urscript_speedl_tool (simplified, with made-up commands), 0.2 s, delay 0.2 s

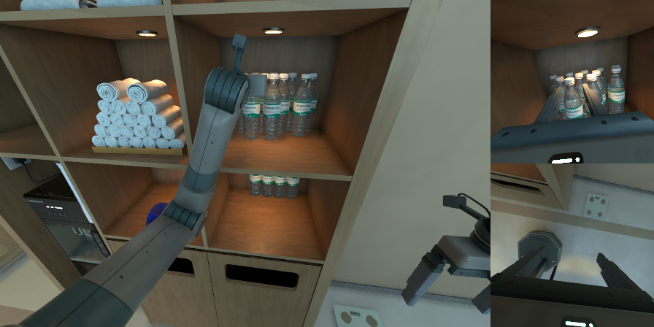R 413 434 196, 0 100 0, 99 0 -10, 128. L 15 51 632, 20 1 98, 98 0 -20, 53. Base. Head 6 29. Camera 1507, 0 48 88, 100 0 0

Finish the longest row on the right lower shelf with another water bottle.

right: speedl(in_tool([0.000, 0.000, 0.000, 0.00, 0.00, 0.00]), a=5)
right: rq_move(0)
left: speedl(in_tool([0.000, 0.000, 0.000, 0.00, 0.00, 0.00]), a=5)
left: rq_move(150)
set_base([0.000, 0.000, 0.00])
set_head([0.00, 0.00])
